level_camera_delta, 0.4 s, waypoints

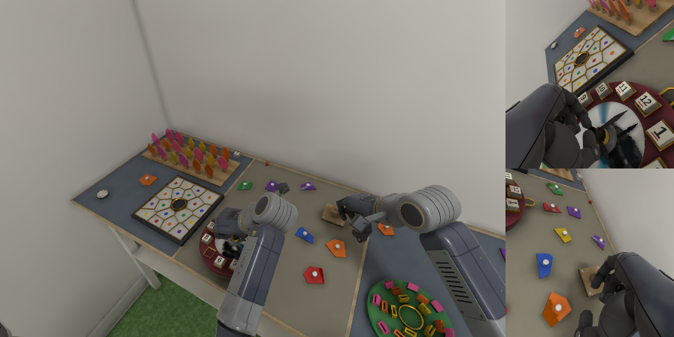R 238 526 360, -1 100 0, -29 0 96, 18, tips 16 24 106, 17 70 108, 6 43 74, -10 40 66, -21 39 60. L -64 578 378, -6 100 5, 85 8 -53, 0, tips 17 -38 104, 19 -56 106, 6 -43 74, -10 -40 66, -22 -39 59. Base. Camera 1413, -1 66 75, 100 2 0

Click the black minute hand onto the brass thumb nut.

R500501502500500500501t500500500i500501501m500501499r500500500l500500500 L498505500499500500500t501498501i500503500m500500495r500500497l501500497 B500500500
